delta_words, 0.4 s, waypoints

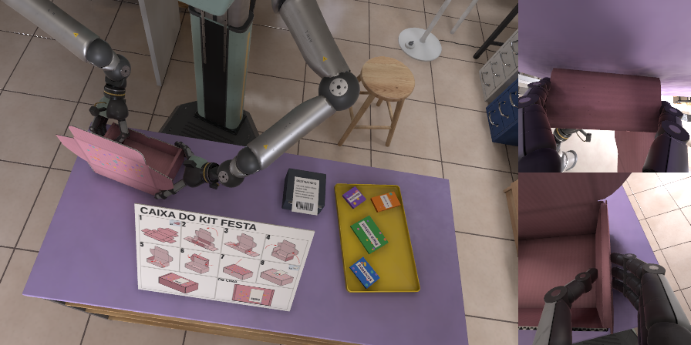R -363 1037 599, -16 76 -63, -95 6 32, 16, tips 0 -17 144, 23 16 146, 0 16 146, -23 16 146. L -169 1037 507, -80 55 26, -31 1 -95, 126, tips 0 86 138, 23 -80 143, 0 -82 140, -23 -87 137. Base. Camera 1899, 9 89 44, 99 -10 0

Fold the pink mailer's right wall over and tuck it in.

R left 3 away 1 tipaway 0 close 15t500519491i500491497m500491497r500491497 L right 1 down 3 tipaway 0t500479509i500515506m500512505r500504502
